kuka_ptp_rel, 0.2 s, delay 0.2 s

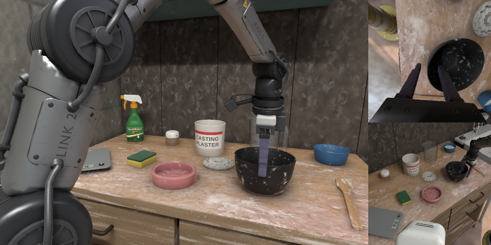R joints 27 20 18 87 5 49 60, 439 -202 944, 14 1 -99, 99 0 14, 44. Camera -139 -206 1161, 92 33 -20, 34 -94 0

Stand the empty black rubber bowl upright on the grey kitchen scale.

PTP_REL {A1 -0.04, A2 0.00, A3 0.11, A4 0.11, A5 0.01, A6 -0.23, A7 0.01}
